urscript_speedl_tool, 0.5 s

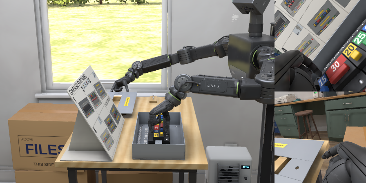R -109 601 2082, -5 67 -74, -100 0 7, 60, tips 13 -11 103, 13 88 104, 5 36 62, -9 34 56, -18 32 50. L 72 537 1348, -1 98 -19, 100 -1 -8, 27, tips 11 -11 104, 12 -64 105, 5 -38 53, -8 -35 47, -18 -36 42. Base. Camera 619, 0 27 96, 100 1 0

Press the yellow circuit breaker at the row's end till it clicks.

speedl(in_tool([0.000, -0.001, -0.001, 0.00, 0.00, 0.00]), a=5) # right
rq_move(65) # right
set_thumb([0.000, 0.000, 0.000]) # right
set_index([0.000, 0.000, 0.000]) # right
set_middle([0.000, 0.000, 0.000]) # right
set_ring([0.000, 0.000, 0.000]) # right
set_little([0.000, 0.000, 0.000]) # right
speedl(in_tool([-0.049, 0.003, -0.031, 0.00, 0.52, 0.00]), a=5) # left
rq_move(137) # left
set_thumb([0.002, 0.011, 0.000]) # left
set_index([0.002, -0.016, 0.000]) # left
set_middle([0.000, 0.002, 0.018]) # left
set_ring([0.000, 0.002, 0.012]) # left
set_little([0.000, 0.004, 0.014]) # left
set_base([0.000, 0.000, 0.000])
